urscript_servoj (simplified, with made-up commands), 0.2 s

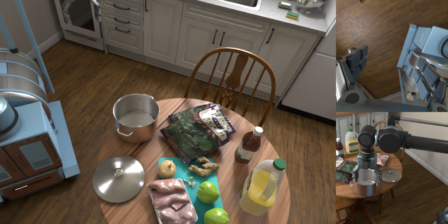R joints -94 -6 89 0 90 93, 228 489 382, -1 0 -100, 2 -100 0, 105. Camera 1212 342 888, -57 36 -74, 45 89 9
servoj([-1.6379, -0.1040, 1.5510, -0.0065, 1.5689, 1.6208])
rq_move(32)

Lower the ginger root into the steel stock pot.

servoj([-1.5466, -0.0700, 1.5788, -0.0174, 1.5666, 1.4946])
